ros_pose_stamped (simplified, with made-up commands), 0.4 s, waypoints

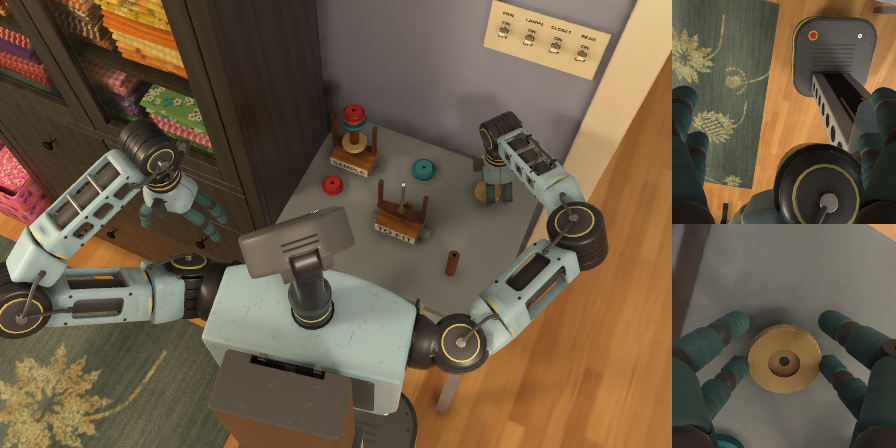R 551 -277 35, 3 -11 -99, -97 -25 0, 45, tips 19 -31 131, 19 31 131, -19 34 132, -19 -34 132. L 178 274 327, 0 0 -100, 0 -100 0, 112, tips 19 66 131, 19 -66 131, -19 -66 131, -19 66 131. Base. Camera -312 -171 1361, 46 15 -88, 24 -97 -4
right_pose: {position: {x: 0.5507, y: -0.2768, z: 0.0354}, orientation: {x: 0.789, y: -0.611, z: 0.046, w: 0.034}}
right_gripper: {position: 0.0454}
right_thumb: {thumb_x: 0.0186, thumb_y: -0.0308, thumb_z: 0.1313}
right_index: {index_x: 0.0186, index_y: 0.0308, index_z: 0.1311}
right_middle: {middle_x: -0.0186, middle_y: 0.0340, middle_z: 0.1318}
right_ring: {ring_x: -0.0186, ring_y: -0.0342, ring_z: 0.1317}
left_pose: {position: {x: 0.1785, y: 0.2736, z: 0.3270}, orientation: {x: 1.000, y: 0.000, z: -0.001, w: 0.001}}
left_gripper: {position: 0.1117}
left_thumb: {thumb_x: 0.0186, thumb_y: 0.0661, thumb_z: 0.1311}
left_index: {index_x: 0.0186, index_y: -0.0661, index_z: 0.1311}
left_middle: {middle_x: -0.0186, middle_y: -0.0661, middle_z: 0.1311}
left_ring: {ring_x: -0.0186, ring_y: 0.0661, ring_z: 0.1310}
base: {forward: 0.0000, left: 0.0000, turn_left: 0.000}

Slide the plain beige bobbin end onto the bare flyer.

right_pose: {position: {x: 0.5310, y: -0.2503, z: 0.1006}, orientation: {x: 0.642, y: -0.764, z: 0.035, w: 0.043}}
right_gripper: {position: 0.0458}
right_thumb: {thumb_x: 0.0186, thumb_y: -0.0307, thumb_z: 0.1302}
right_index: {index_x: 0.0186, index_y: 0.0307, index_z: 0.1308}
right_middle: {middle_x: -0.0186, middle_y: 0.0235, middle_z: 0.1298}
right_ring: {ring_x: -0.0186, ring_y: -0.0225, ring_z: 0.1295}
left_pose: {position: {x: 0.1780, y: 0.2738, z: 0.3270}, orientation: {x: 1.000, y: 0.000, z: -0.001, w: 0.001}}
base: {forward: 0.0000, left: -0.0004, turn_left: 0.000}
